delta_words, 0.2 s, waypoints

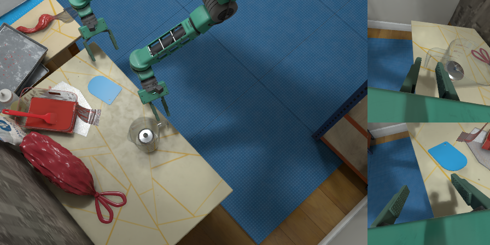R -366 1735 864, 36 61 -70, -82 -14 -55, 104. L -98 1663 537, 36 51 -78, -91 0 -41, 34. Base. Camera 1779, -1 95 30, 100 1 0

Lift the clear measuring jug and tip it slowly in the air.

R right 0 L right 10 down 15 near 20 cw 1
